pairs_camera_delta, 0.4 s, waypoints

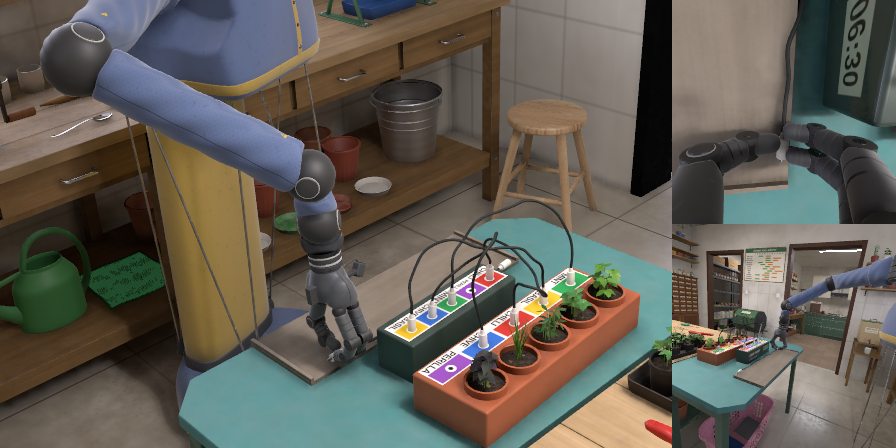R 10 238 1823, 15 92 37, 63 20 -75, 4, tips 0 -16 159, 15 8 161, -15 13 161. Base. Camera 1878, -7 -88 -47

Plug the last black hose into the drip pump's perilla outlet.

position x=-7 y=-20 z=+0 rotation rx=+0.0 ry=+0.1 rz=-0.2 grip=-4 thumb thumb_x=+0 thumb_y=+18 thumb_z=-11 index index_x=+0 index_y=-14 index_z=-9 middle middle_x=+0 middle_y=-15 middle_z=-8
